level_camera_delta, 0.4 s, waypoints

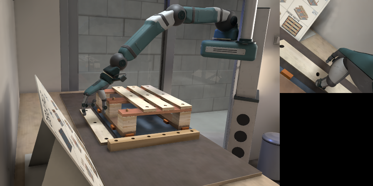R -174 342 1030, 4 100 -9, -92 0 -40, 44, tips 15 7 125, 15 87 125, 7 44 74. Base. Camera 414, 1 24 97, 100 -5 0

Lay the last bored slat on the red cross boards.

R499546500500500501501t500500500i500500500m500500500
